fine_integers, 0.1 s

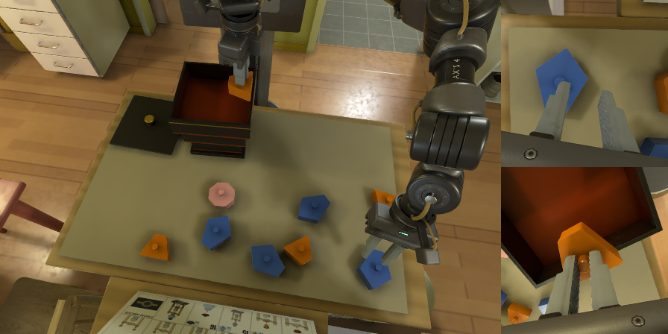R 424 31 245, 0 1 -100, -96 27 0, 12. L 758 344 102, 38 -12 -92, -29 -96 1, 30. Base. Camera 884 85 696, -46 -3 -89, -8 100 1
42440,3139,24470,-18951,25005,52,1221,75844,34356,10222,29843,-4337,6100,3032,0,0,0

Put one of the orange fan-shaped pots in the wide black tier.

42511,3094,24508,-18961,25004,56,858,77417,36581,8144,29986,-3891,6349,3032,0,0,1
